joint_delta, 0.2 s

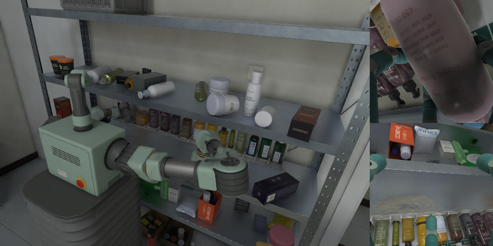R joints 25 105 -26 139 117 -67 -15, 330 -355 1099, 29 25 -92, 22 92 32, 118, tips 0 -67 147, 58 33 147, -58 34 147. L joints 29 30 4 95 63 -60 -89, 687 371 1095, 94 -21 -25, 22 98 1, 65, tips 0 59 146, 27 -20 145, -24 -18 145. Torso joints 453. Base. Camera -478 -666 1766, 81 39 -44, 46 -89 5

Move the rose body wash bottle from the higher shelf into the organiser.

R501501498500500501499499t500500500i500500500m499500500 L512499494482498504492485t500457491i486531487m506528492 B500500500
